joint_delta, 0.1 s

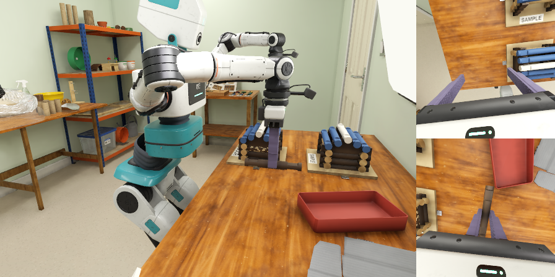R joints 122 52 -116 100 -71 87 -135, 461 -280 114, 0 0 -100, -2 -100 0, 23. L joints -27 136 39 99 130 -86 34, 426 291 212, 0 0 -100, 0 -100 0, 128. Torso joints 215. Base. Camera 489 -1011 404, -28 92 -29, 96 28 -2

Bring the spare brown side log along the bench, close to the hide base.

R491504476590481448578494 L500500500501500501501500 B500500500
